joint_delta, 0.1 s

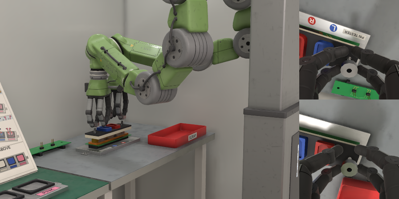R joints -16 -12 74 41 134 129 -137, 502 -74 103, 0 0 -100, 29 -96 0, 17, tips 18 -17 147, 18 16 146, -18 20 147, -18 -20 147. L joints -18 -4 40 81 111 158 56, 469 75 102, 0 0 -100, -29 96 0, 3, tips 18 10 143, 18 -9 142, -18 -19 146, -18 20 146. Torso joints 747. Base. Camera -468 1256 407, 52 -84 -15, -85 -53 0

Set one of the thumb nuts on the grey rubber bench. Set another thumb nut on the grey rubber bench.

R504511500498489516503501t500500500i500500500m500485495r500515495 L510524498474510488501500t500500500i500500500m500513496r500487495 T502 B500500500
